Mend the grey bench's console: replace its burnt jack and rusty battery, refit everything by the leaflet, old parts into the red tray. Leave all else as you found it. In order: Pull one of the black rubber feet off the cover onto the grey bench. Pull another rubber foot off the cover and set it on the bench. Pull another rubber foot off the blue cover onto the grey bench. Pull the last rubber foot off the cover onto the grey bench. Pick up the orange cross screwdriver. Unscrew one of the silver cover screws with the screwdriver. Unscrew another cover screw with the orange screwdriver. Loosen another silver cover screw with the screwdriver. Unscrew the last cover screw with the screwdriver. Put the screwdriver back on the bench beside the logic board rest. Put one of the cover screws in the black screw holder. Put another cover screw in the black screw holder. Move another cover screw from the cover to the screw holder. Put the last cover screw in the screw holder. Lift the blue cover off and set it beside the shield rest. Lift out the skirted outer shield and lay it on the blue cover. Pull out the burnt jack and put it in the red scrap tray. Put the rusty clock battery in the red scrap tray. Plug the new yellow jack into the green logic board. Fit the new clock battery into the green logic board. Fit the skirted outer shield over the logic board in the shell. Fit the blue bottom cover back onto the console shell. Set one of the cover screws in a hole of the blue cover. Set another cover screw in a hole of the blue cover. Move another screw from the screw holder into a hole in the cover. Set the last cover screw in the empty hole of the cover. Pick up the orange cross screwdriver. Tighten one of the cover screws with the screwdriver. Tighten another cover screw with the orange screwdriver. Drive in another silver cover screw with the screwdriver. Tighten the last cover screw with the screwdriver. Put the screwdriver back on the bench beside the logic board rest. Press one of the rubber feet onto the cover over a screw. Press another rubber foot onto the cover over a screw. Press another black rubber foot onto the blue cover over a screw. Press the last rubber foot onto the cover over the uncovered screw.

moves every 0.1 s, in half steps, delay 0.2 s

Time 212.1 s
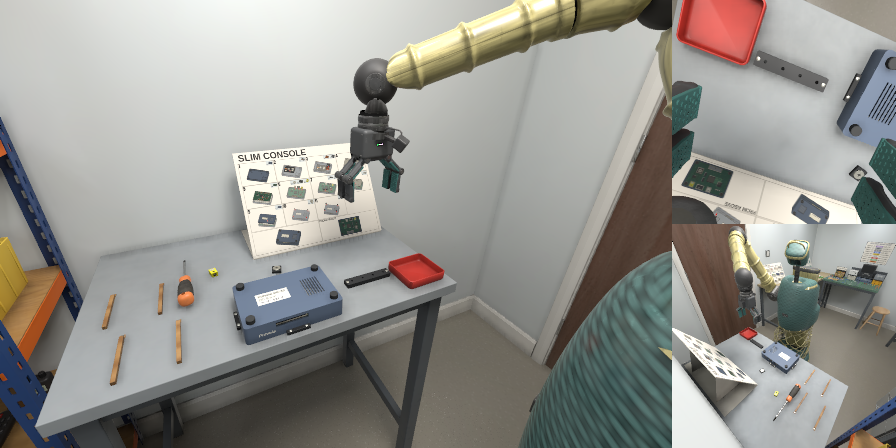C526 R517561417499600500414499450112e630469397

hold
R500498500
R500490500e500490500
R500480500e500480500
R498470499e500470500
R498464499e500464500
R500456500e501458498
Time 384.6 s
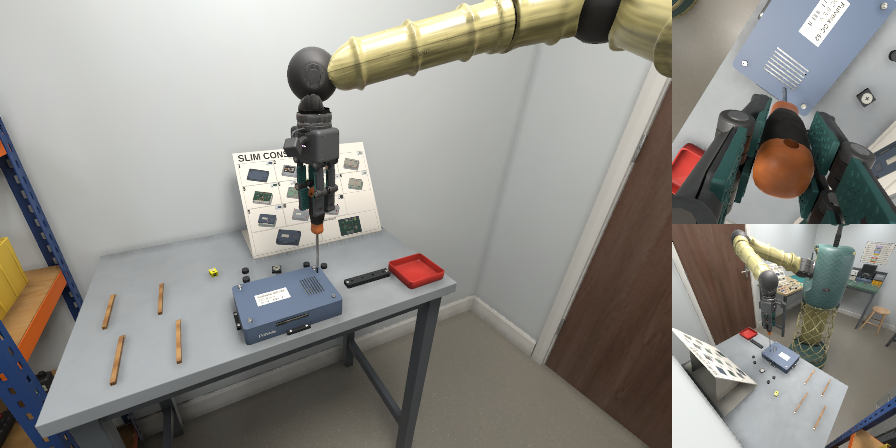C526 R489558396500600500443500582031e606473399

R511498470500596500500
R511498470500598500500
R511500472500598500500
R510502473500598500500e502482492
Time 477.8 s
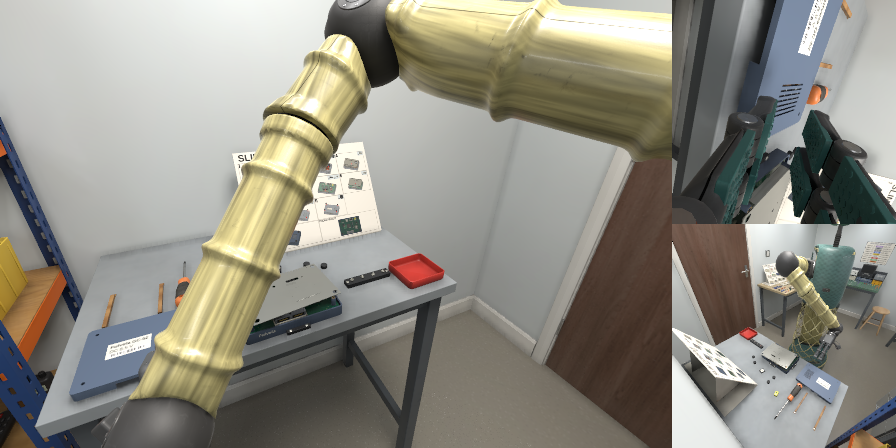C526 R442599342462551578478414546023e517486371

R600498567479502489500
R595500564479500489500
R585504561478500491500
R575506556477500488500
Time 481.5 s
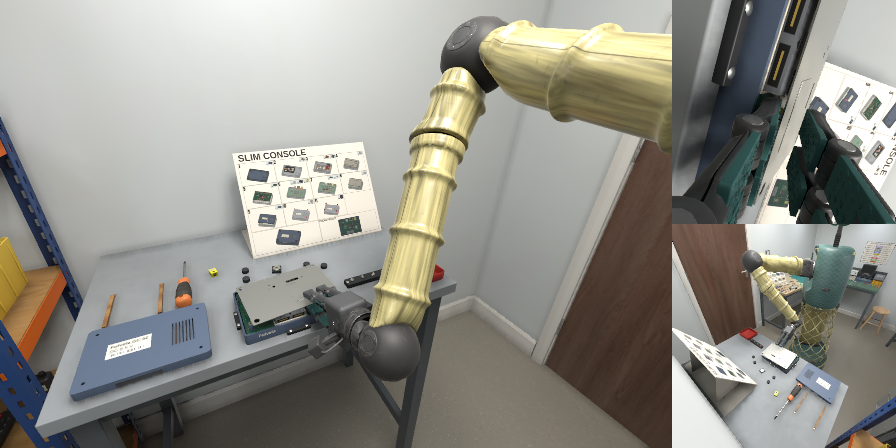C526 R490606379452531582484405526018e556494396

R500480500503500504496
R500478500504500505500
R497480501504500505500
R497484501503500504500
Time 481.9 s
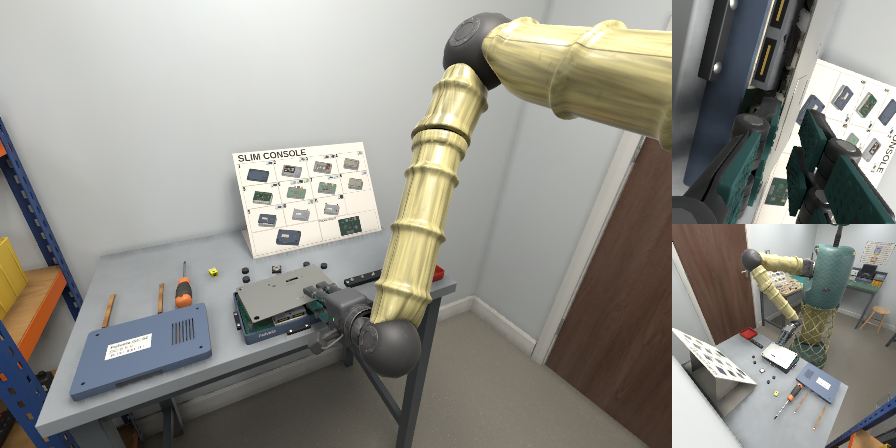C526 R490602380452529583486404525014e557492396

R499488502503500504486
hold
R501502498
R499506497
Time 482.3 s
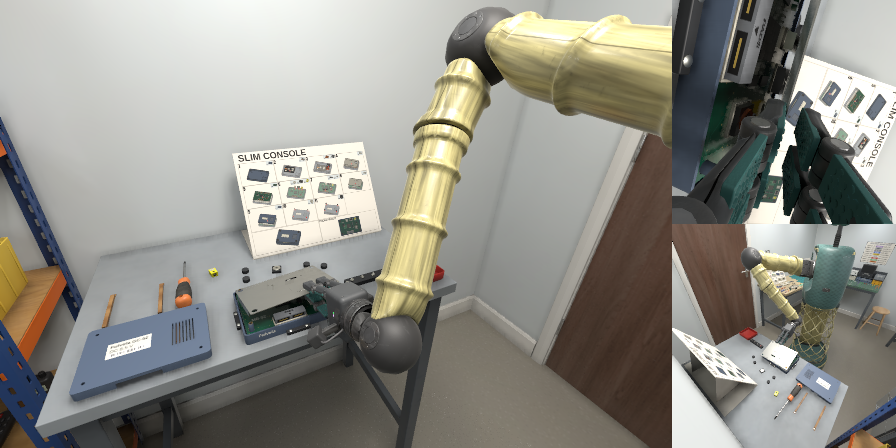C526 R489599380451526583489403523001e558491396

R499506497
hold
hold
R500494500
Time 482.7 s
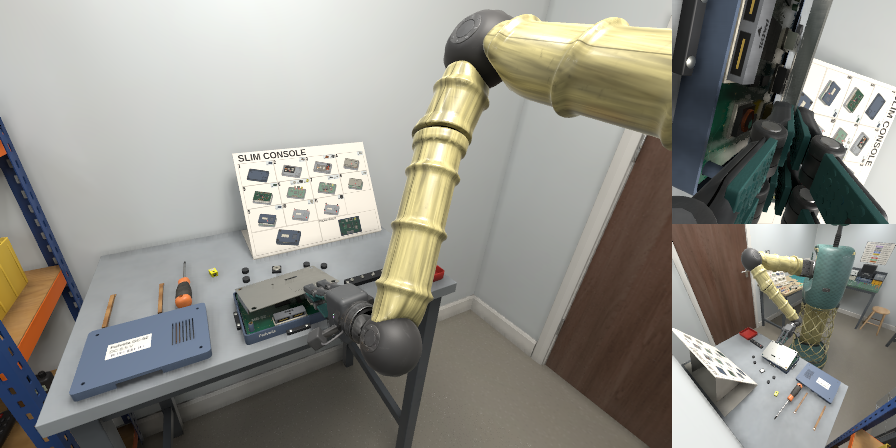C526 R489600380451525583489403523001e557492396

R500490500
R500482500
R501478498
R500472500
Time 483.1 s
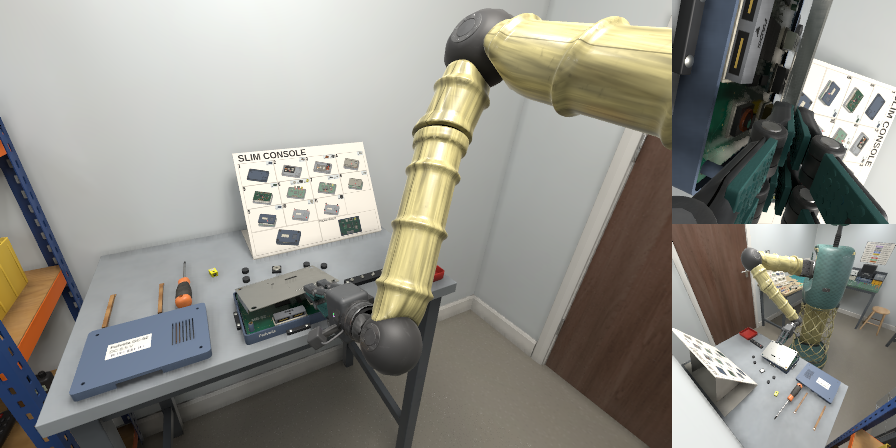C526 R489599380451526583488403524001e558490396

R500468500
R498476499
R499490497502500501500
hold
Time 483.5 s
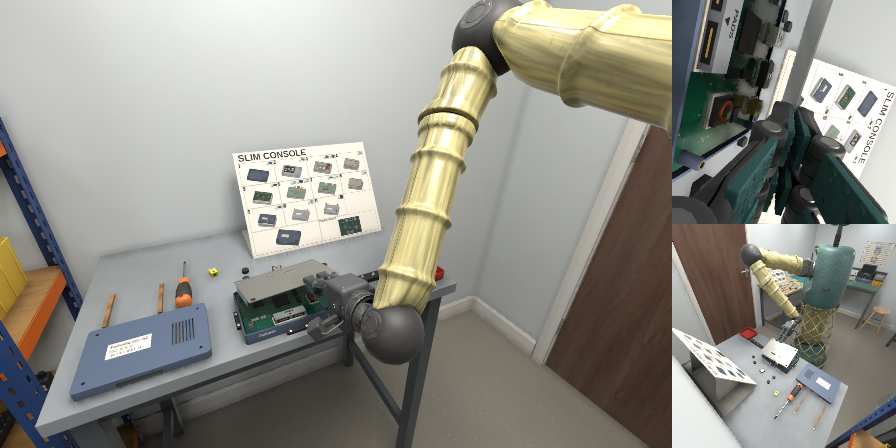C526 R490594380451526583488404524001e560487396

R500500500
hold
hold
R476496485500502500500
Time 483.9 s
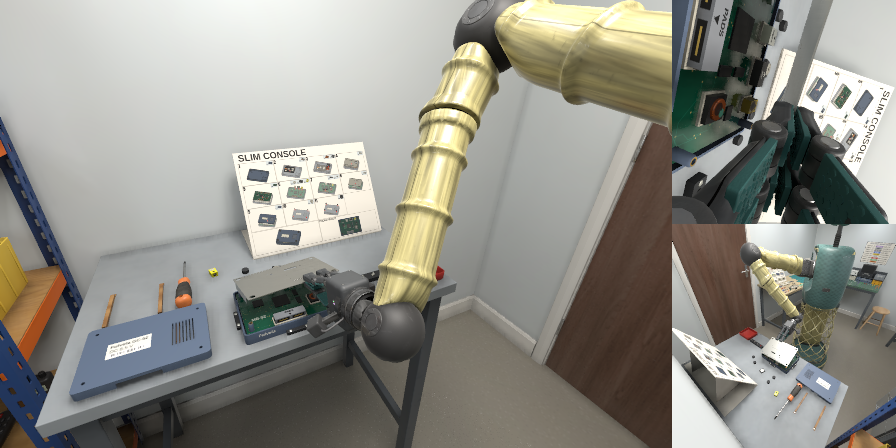C526 R490593380451526583489403523001e560486396

R452496467500504500500
R429496451
R416498442502502501500
R405500436502502501500
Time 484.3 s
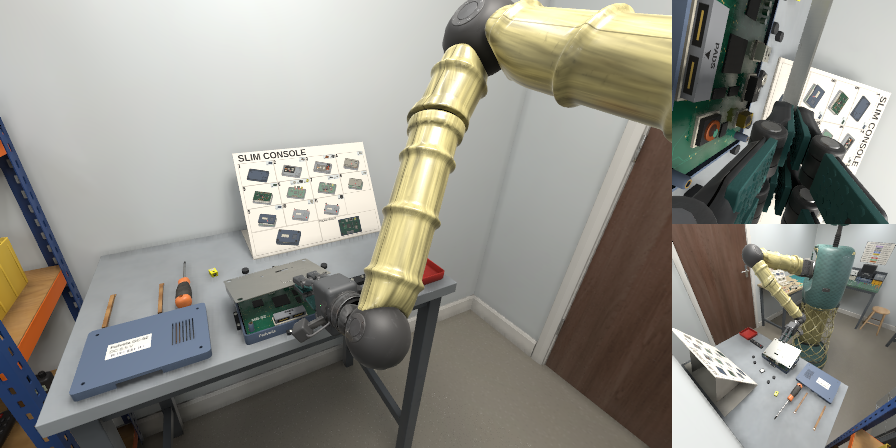C526 R481593374453526584489403523001e551488393

R400504433500502500500
R400504433500502500500
R401504431500502500500
R402506432502502501500
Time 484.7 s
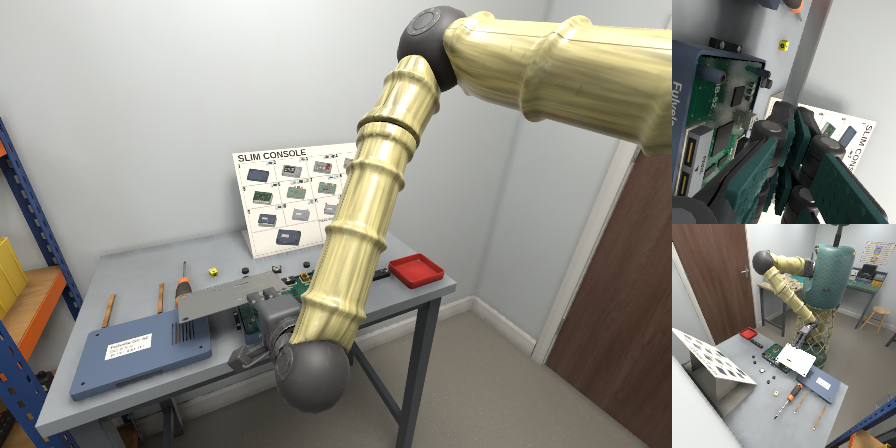C526 R460593360455526586489403523001e531494383

R405506436502502501500
R416510442
R427510450500500500500
R444516461500502500500
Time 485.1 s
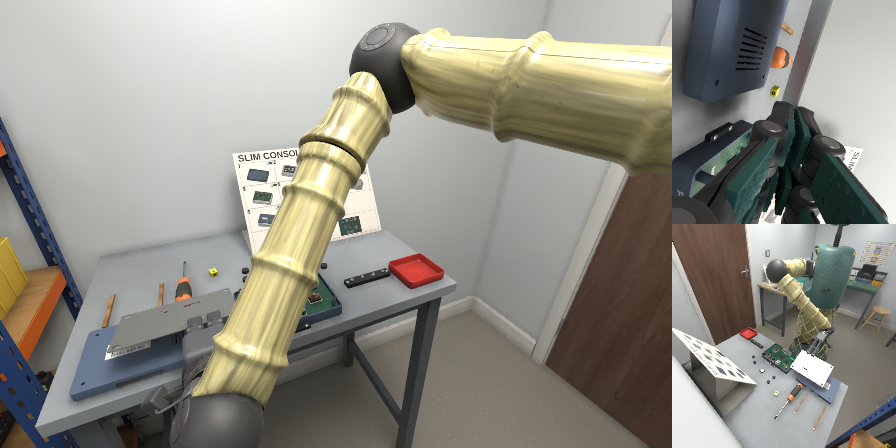C526 R440595346457525587489403523001e514501371

R460518472500502500500
R481518485
R494516494
R500512500
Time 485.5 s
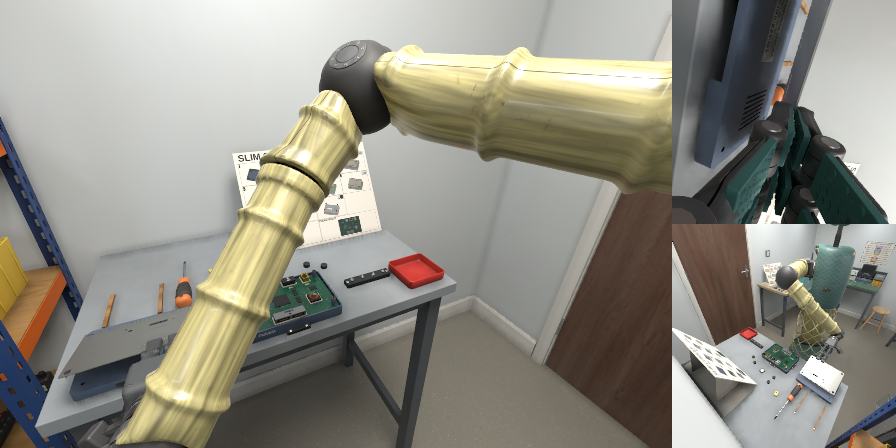C526 R430599340459526587489403523001e506506365

R502508501500502500510
R500504500500502500503
R501502498500500500513
R502504496
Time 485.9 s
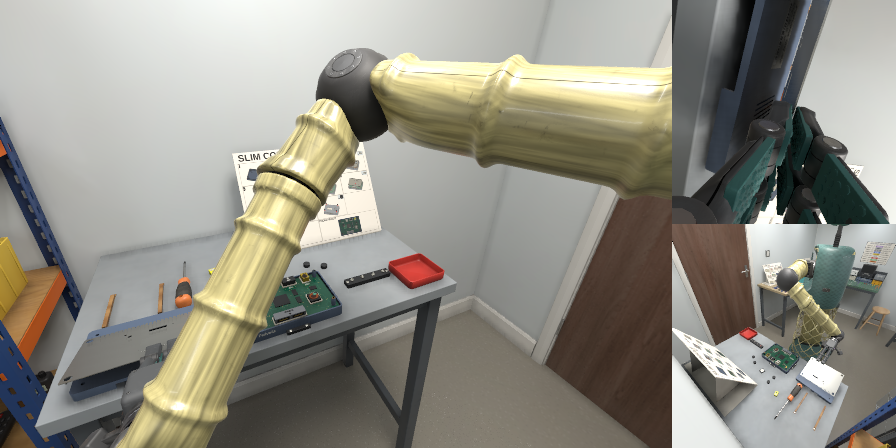C526 R430601340459526588489403524017e505508364

R503510495
R503518495
R503522495
R503520495
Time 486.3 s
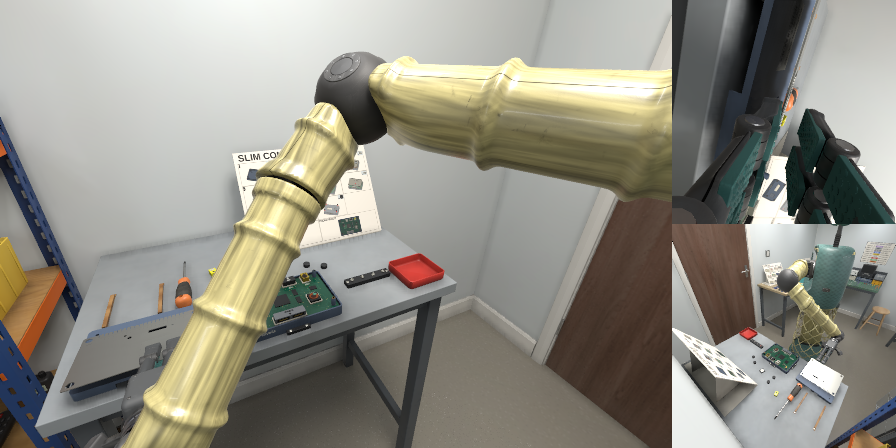C526 R431603339459526587489403524016e505509364

R503514495
R505506491
R508500486
R507496483
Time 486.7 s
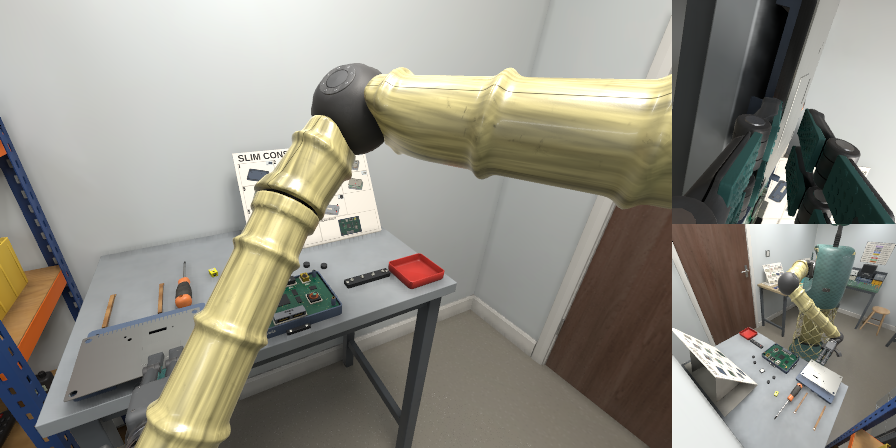C526 R431606338459526588489403523016e504512363

R507496483
R504496488
hold
R500500500
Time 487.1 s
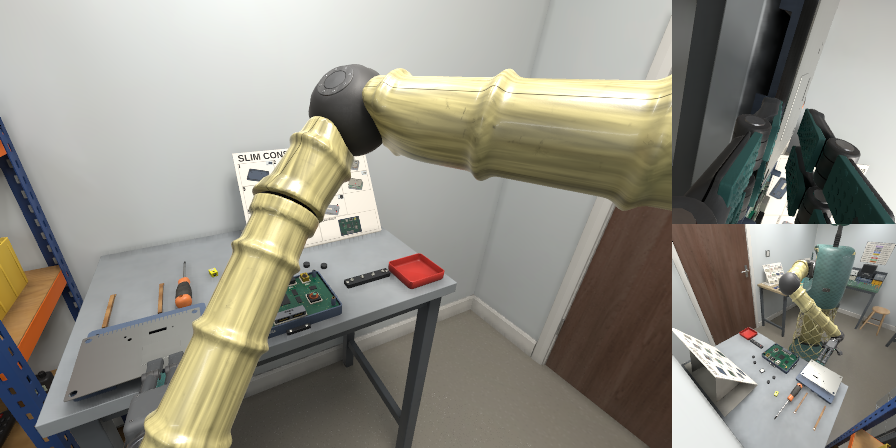C526 R433606335459526587489403524016e503512362

hold
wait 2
R505490491e488474484
R508478486e477450470
R504460488e480432469
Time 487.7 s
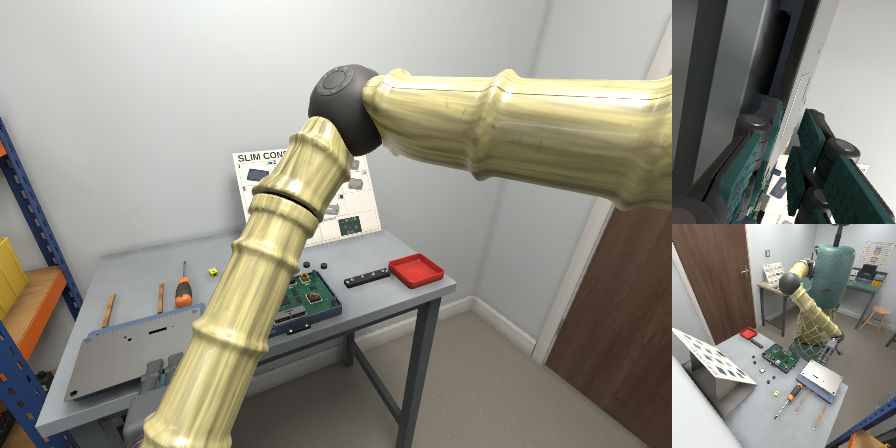C526 R433606335459526587489403524016e502510361

R504452497498500499500e492426480
R514452521489500494500e526428516
R527462544479502489500e559434552
R540474566465502484500e581414561
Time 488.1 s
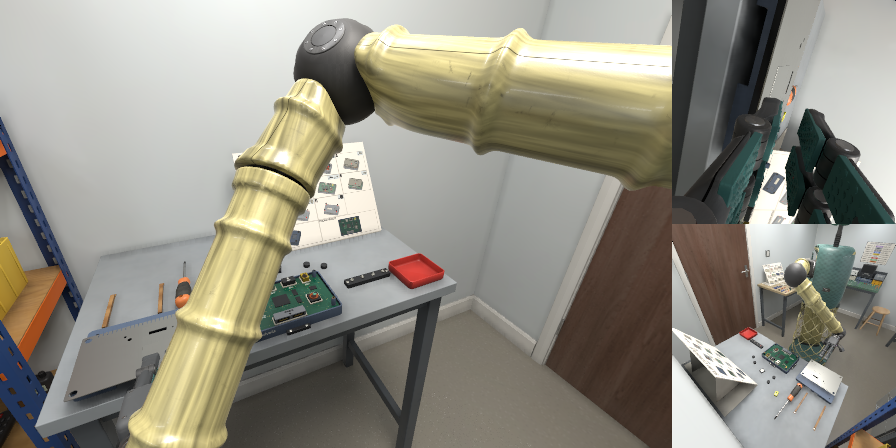C526 R434597333459527587488404524016e502495358

R547484577457500479515e603408570
R556490586455500478500e611394559
R561494594454500480500e610390540
R566496601457502479500e627418554
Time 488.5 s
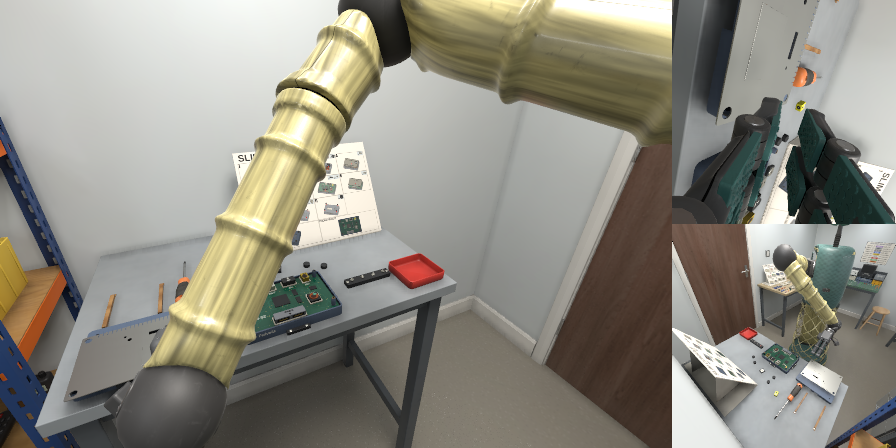C526 R443592348464554577477416548031e522476371

R568496602457502479500
R568502606457500479500
R566504605458500480500
R565506600458500480500e626506549
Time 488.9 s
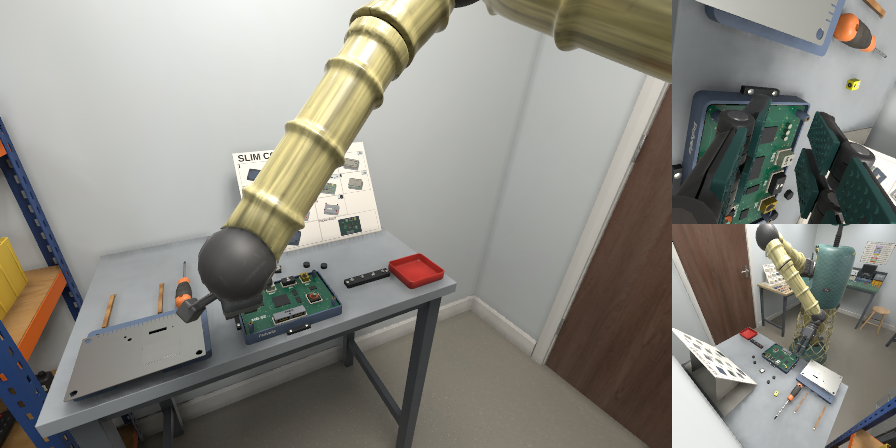C526 R457592369474579555466439572031e551464384

R566508598455502478500e616526546
R561510594453502477500e600540542
R554516585453500477500e577558539
R542522565460498481500e548560530
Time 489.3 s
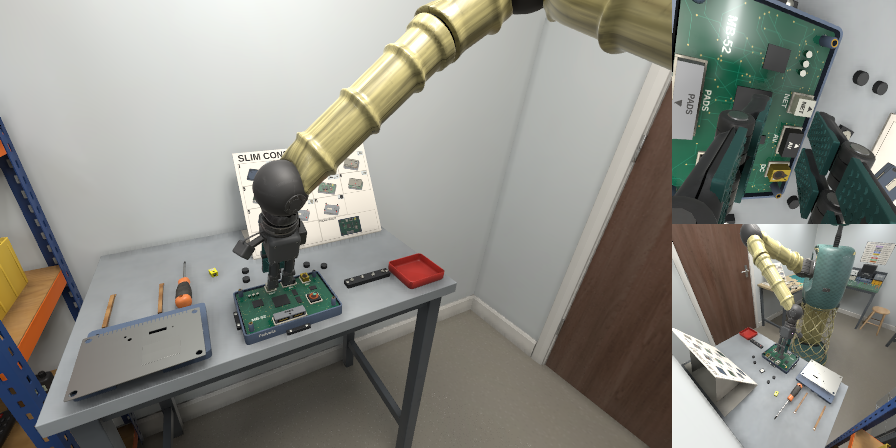C526 R471593391488596526460471587031e575469394

R533526545471500487500
R519516524486500492500
hold
hold
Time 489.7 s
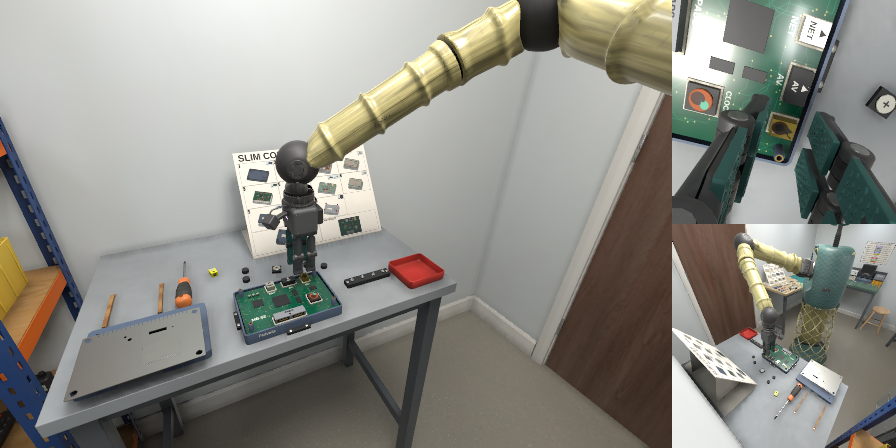C526 R480598405499600500458499591031e583479399

R499500497
hold
hold
R499516497
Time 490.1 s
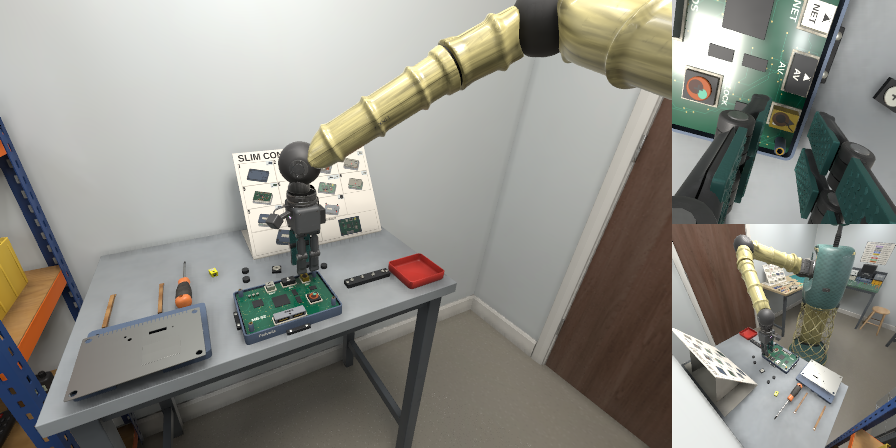C526 R480598405500600500458500591031e583479399

R499530497500498500500
R499534497
R500526500
R501518498
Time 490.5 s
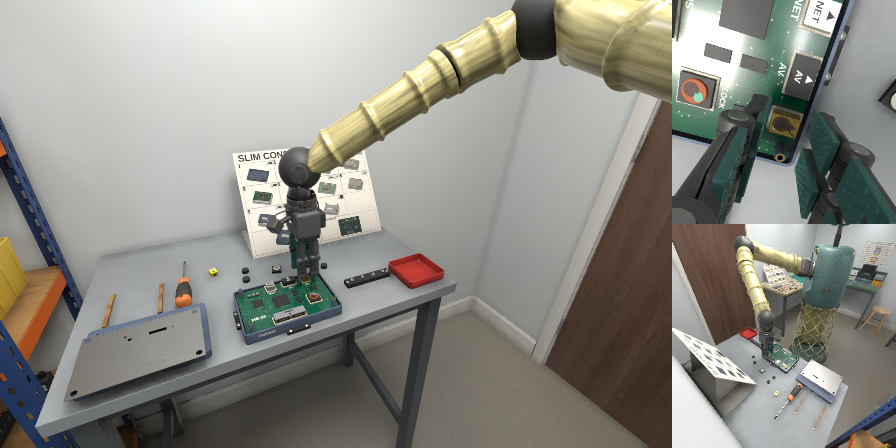C526 R480603405500600500457500590031e581481400

R501510498
hold
R500500500
R500500500500500500469
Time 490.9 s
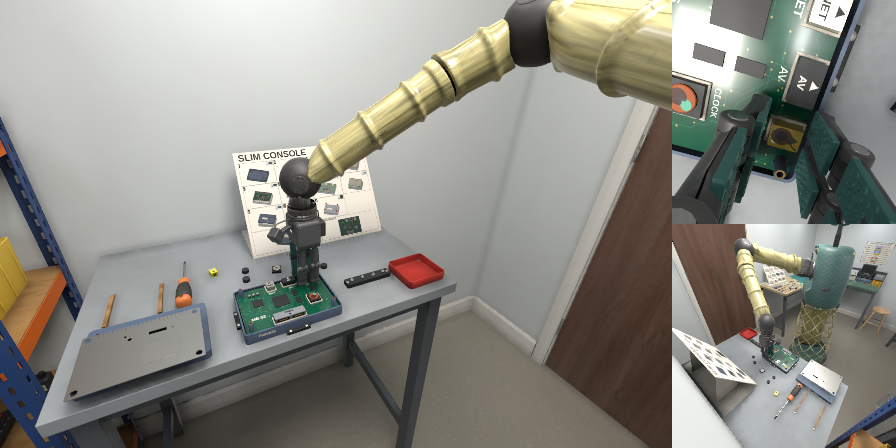C526 R480606405500600500457500590031e580483400

hold
hold
hold
hold
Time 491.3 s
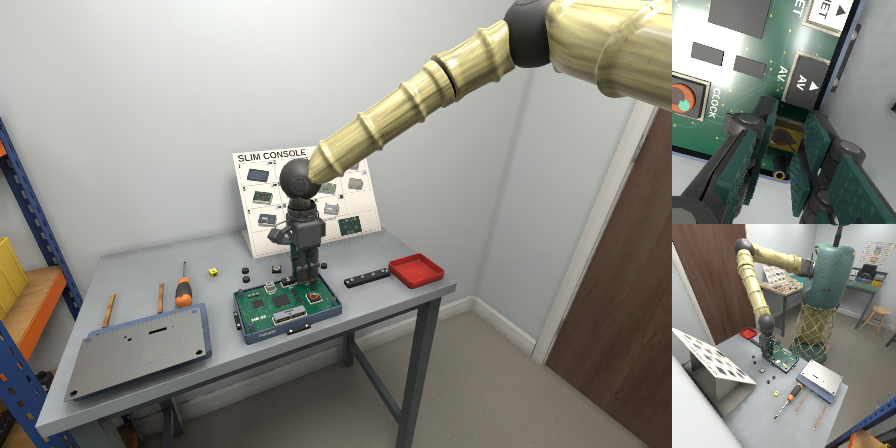C526 R480606405500600500457500590021e580483400

hold
R498498499504500493500
R496496498508500486500
R496496498509500482500
R497498496510500481500
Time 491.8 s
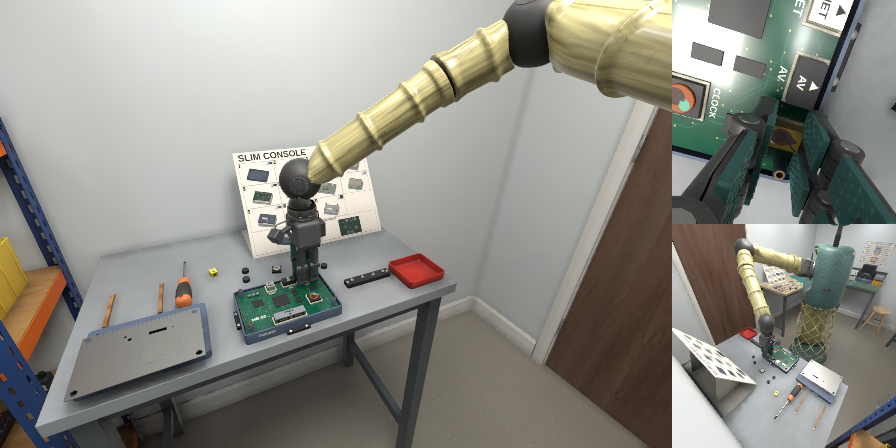C526 R480606405503600501457500590021e577482399

R497498496508500481500
R496496498508500481500
R496496498509500482500
R496496498507500488500
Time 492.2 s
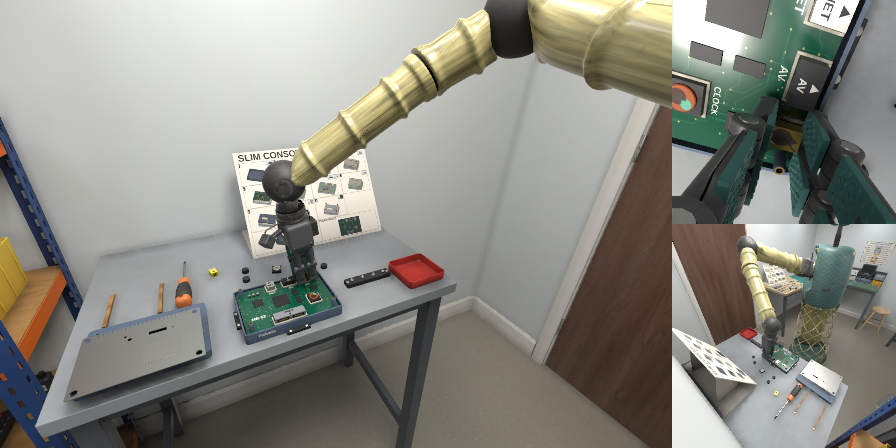C526 R479605404516598507457500590021e567479396

R503490499494500511500
R508486502485500533500
R510488503487500529500
R502494501
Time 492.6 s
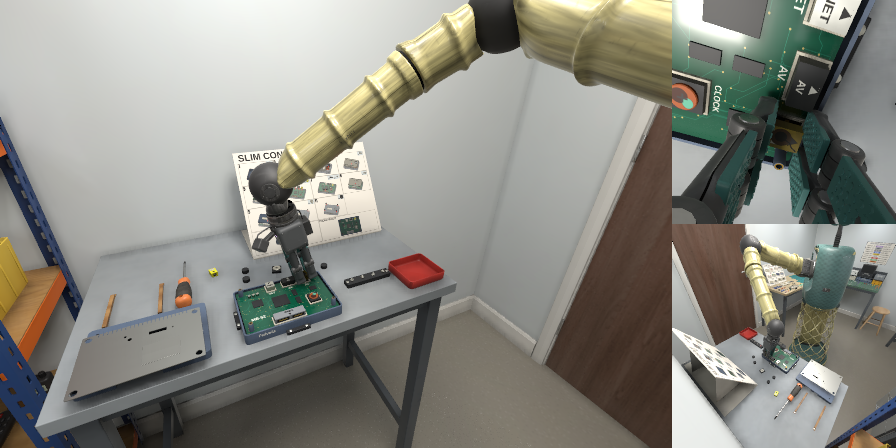C526 R479604404516598508457500590021e572479397

hold
R497500496500500500500
R504498497
hold
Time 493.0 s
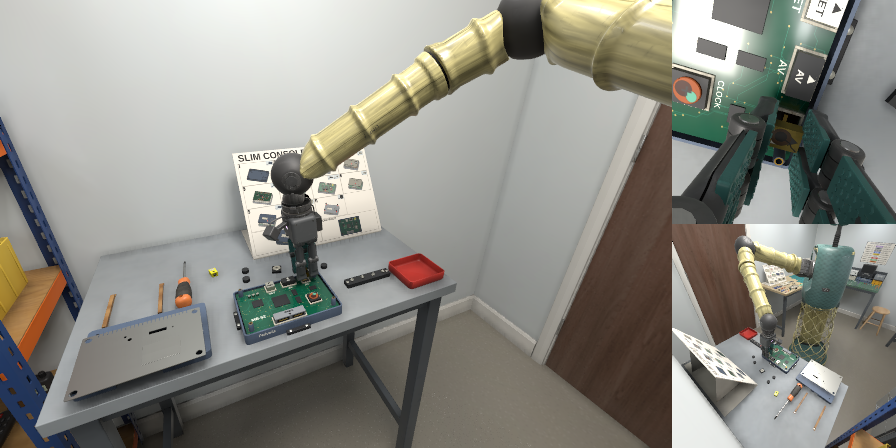C526 R479603405507600503457500590021e576479398

hold
hold
hold
R498498499
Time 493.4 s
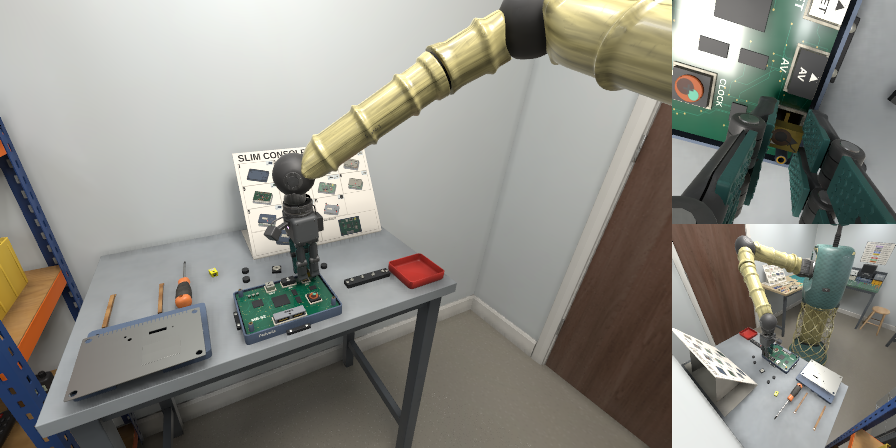C526 R480603405506600503457500590021e577480398

hold
hold
R499500497
hold
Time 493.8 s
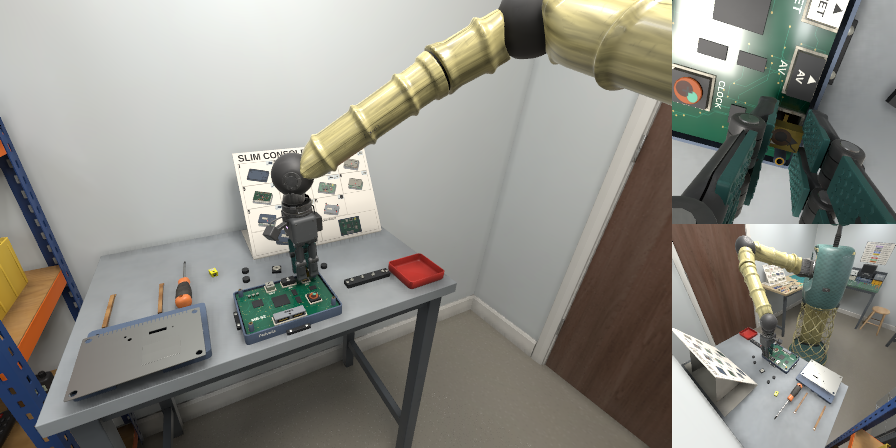C526 R480603405506600503457500590021e576480398

R501488498
R502468501
R520452504
R552450509499502502500
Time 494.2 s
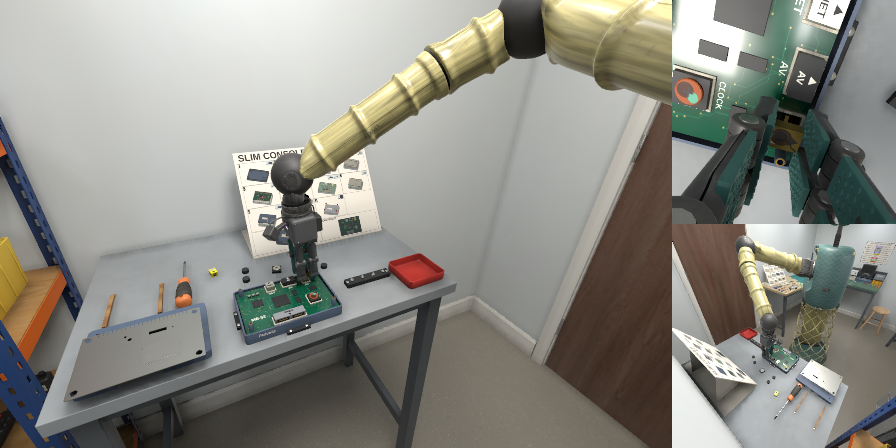C526 R480602405506600503457500590021e578478398

R583458515498502504500
R602468520
R610480522497500501500
R613486522497502501500
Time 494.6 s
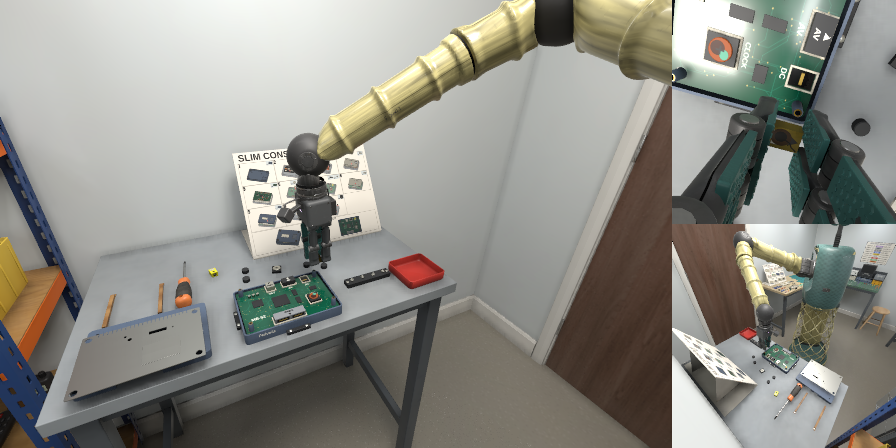C526 R493592408504600503458499591021e598474399

R617490523497502501500
R619492523499502502500
R617498523499502502500
R615502523
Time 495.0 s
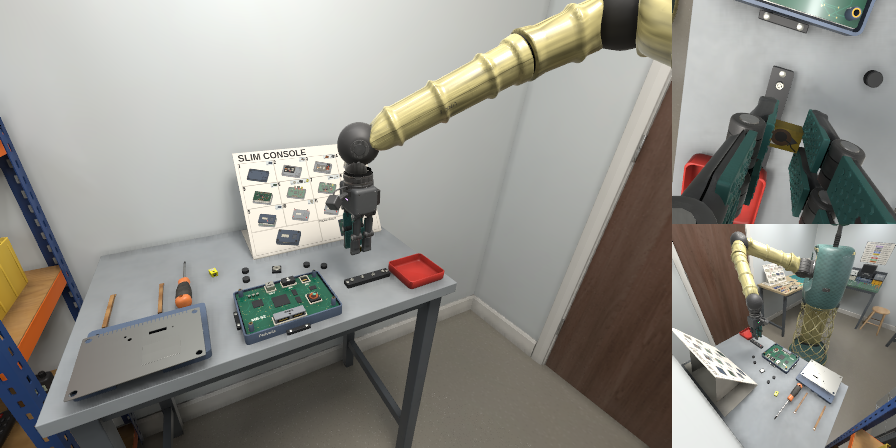C526 R518589413502600501458500591021e627478398

R609506521498500499500
R601508519
R585514516500502500500
R563522513
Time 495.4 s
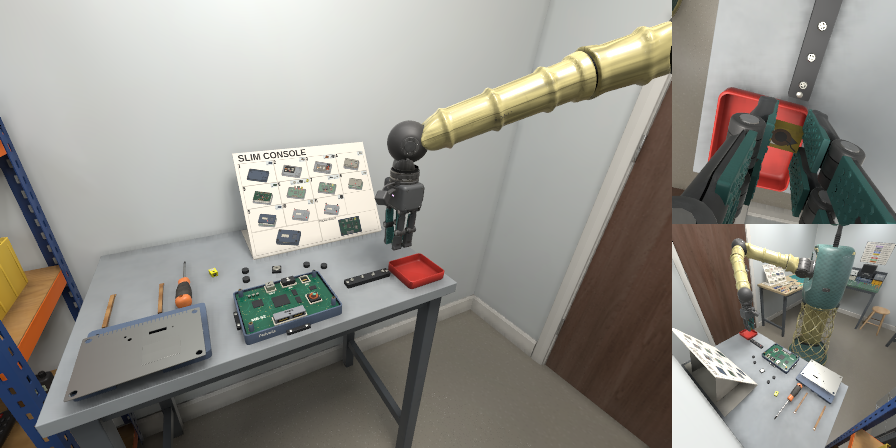C526 R541590418500600500459500591021e654491392

R539520507
R516510504
hold
hold
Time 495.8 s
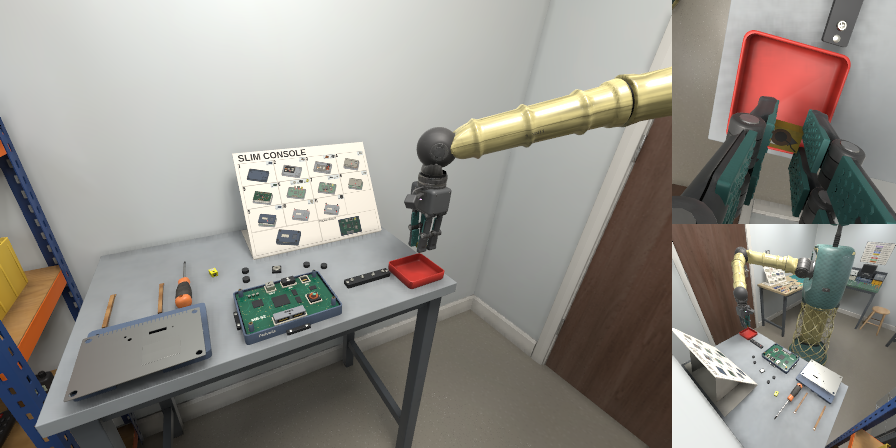C526 R554594420500600500460500592021e664500388

hold
R499498497
hold
R503498499
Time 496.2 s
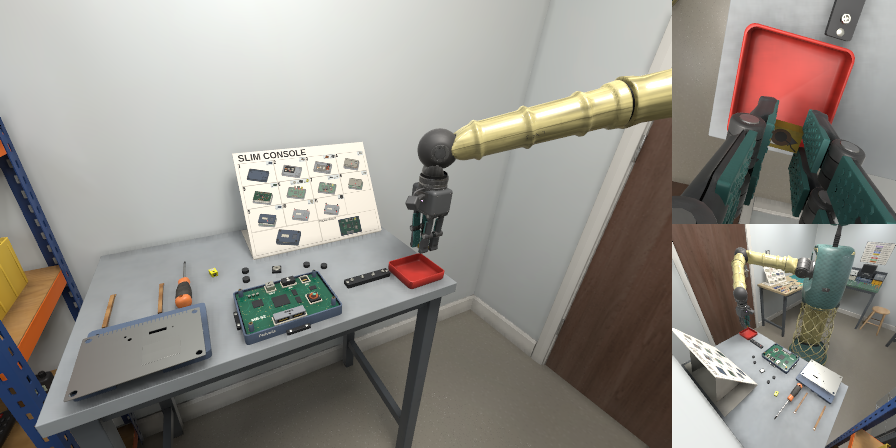C526 R554594420500600500460500592021e664500388

hold
R500498500
hold
hold
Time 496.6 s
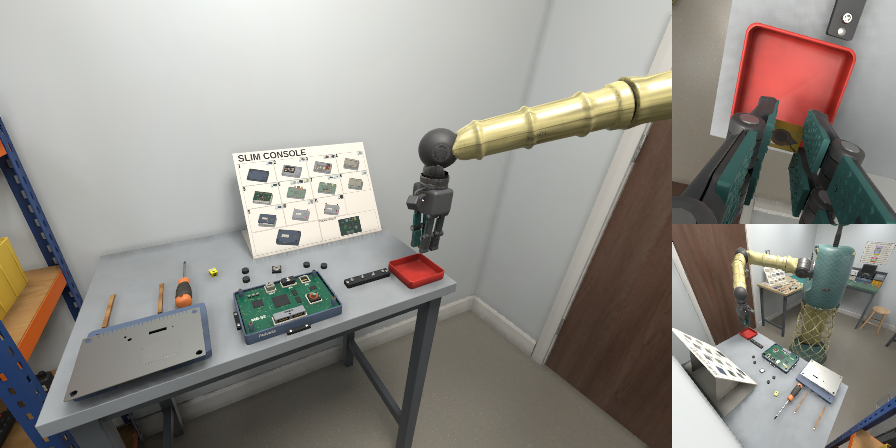C526 R554594420500600500460500592021e664500388

R499516497500492500500
R501536498500486500500
R500552500500490500500
R500558500
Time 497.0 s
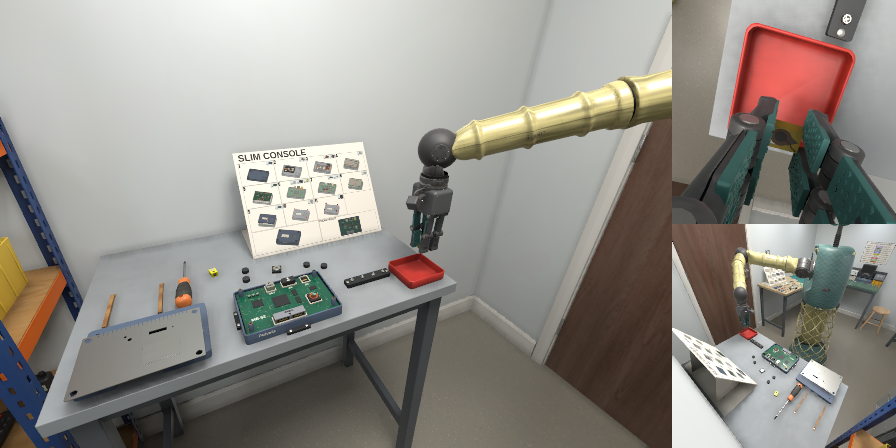C526 R554596420500600500456500590021e663500389

R499550497
R499538497
R499522497
R501512498500500500510
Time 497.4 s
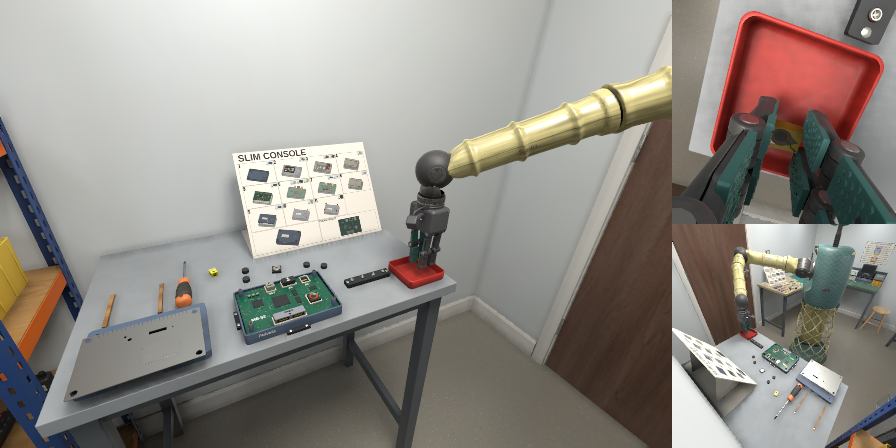C526 R554608420500600500454500589021e658498391

R500504500500500500509
hold
hold
hold
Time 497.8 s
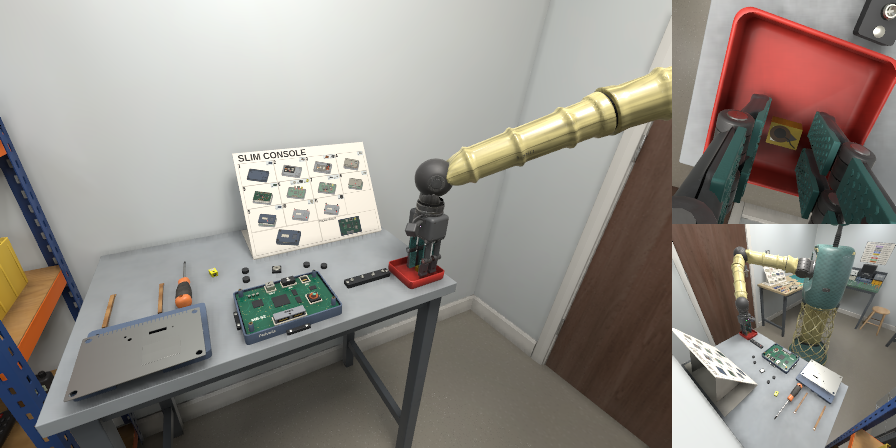C526 R554610420500600500454500589030e657498391

hold
R499488497
R499474497
R498458499
R496448498
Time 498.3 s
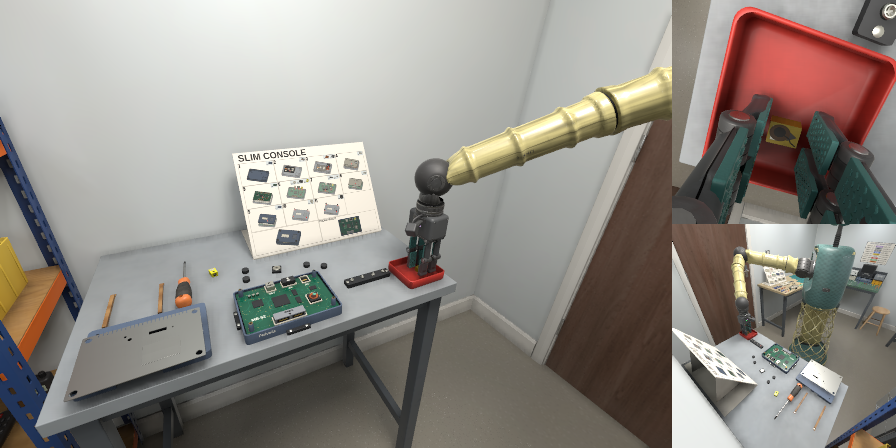C526 R554609420500600500454500589030e659499391

R479442489
R454442476500500500505
R422456463500502500500e431442522
R399474451e397432531
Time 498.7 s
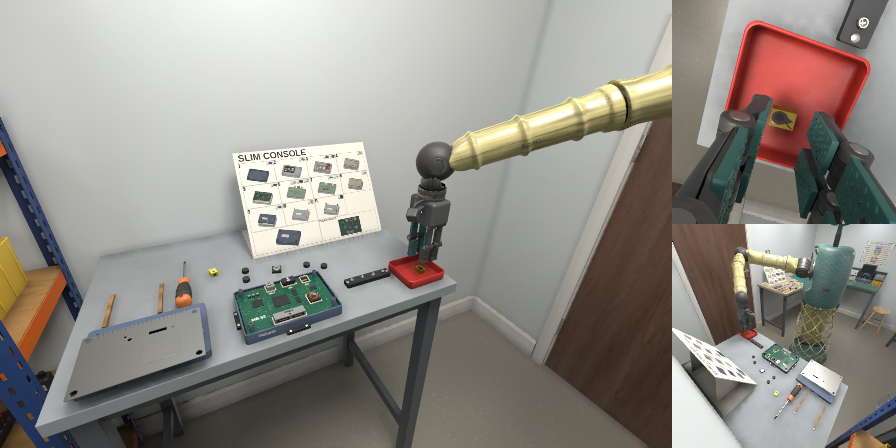C526 R551598419500600500454500589030e658495391

R387488444
R386492442500502500500
R388496443
R389500445499502502500
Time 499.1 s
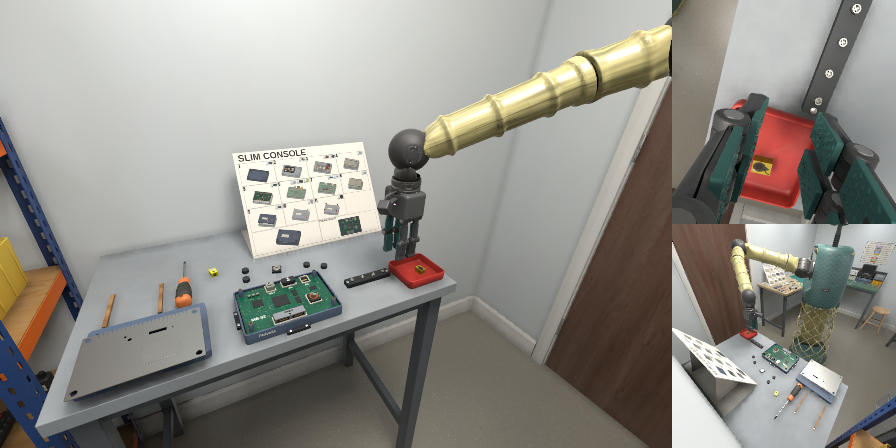C526 R530593409500600500455500589035e633481397

R391506449
R393510450499502502500
R397512450
R409514454
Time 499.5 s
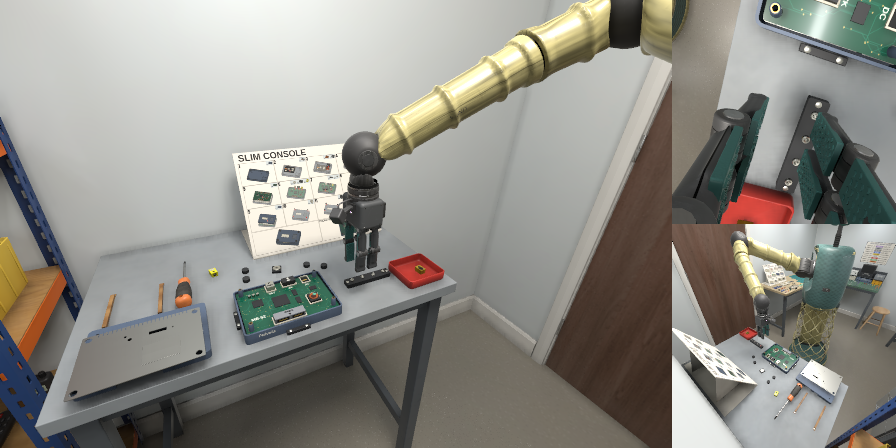C526 R507593397501600500456500590035e606474399

R428520464501502503500
R451526476
R474518489
R490506497
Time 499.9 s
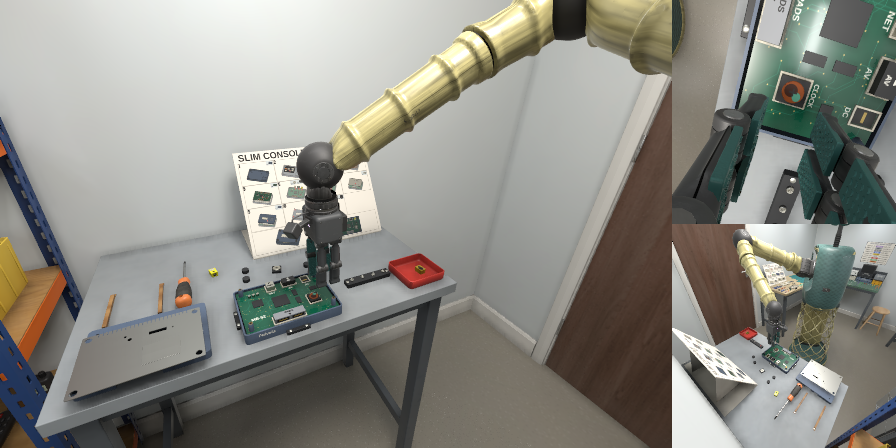C526 R489597388501600500457500590035e587473398

hold
hold
R501516498
R499532497
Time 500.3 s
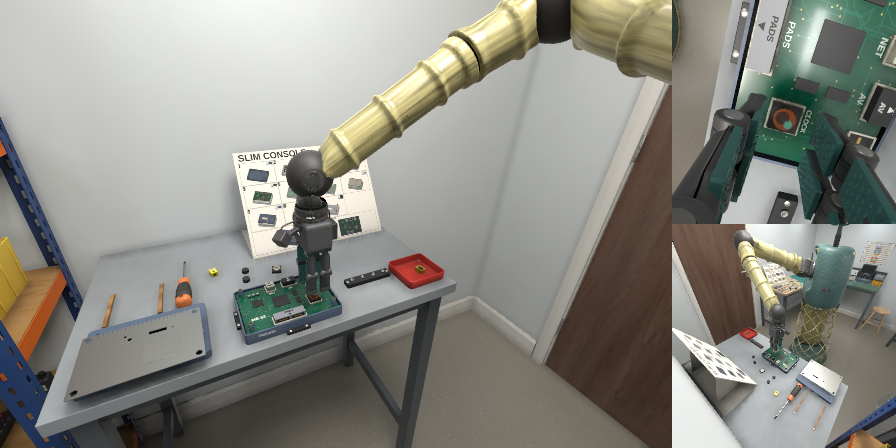C526 R487598387500600500458500591035e586474398

R499536497
R498528499
R500518500
R500510500
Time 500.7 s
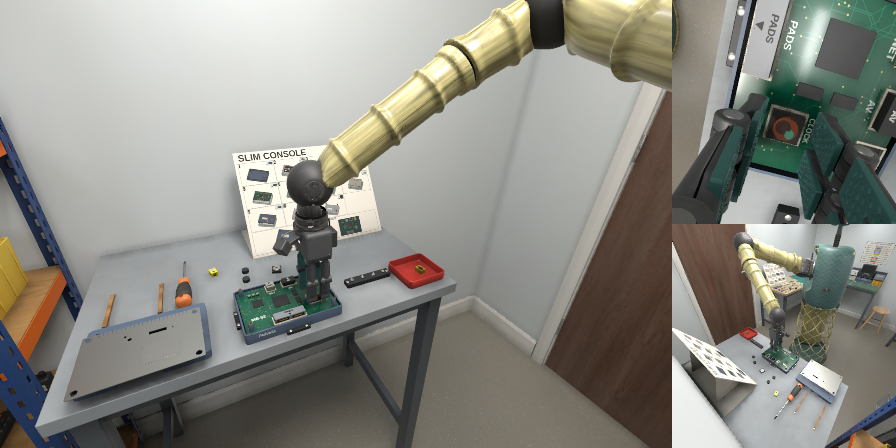C526 R487604387500600500457500591035e583477399

hold
hold
R500498500500500500465
hold
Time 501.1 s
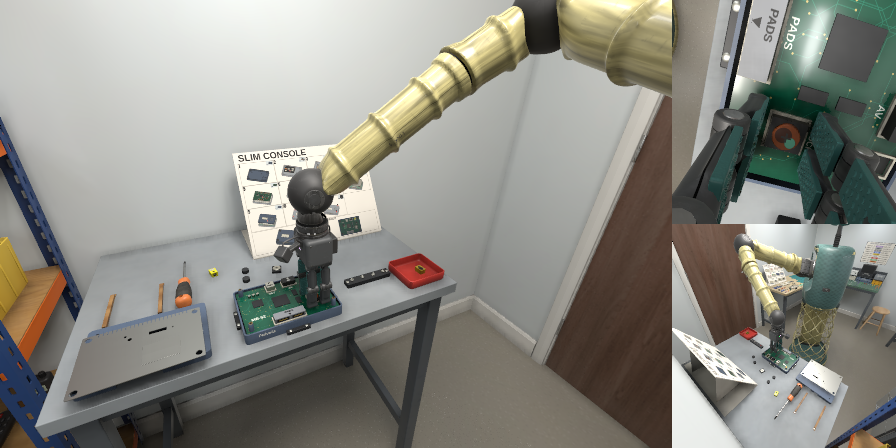C526 R487607387500600500458500591035e582478399

hold
R499500497
hold
hold
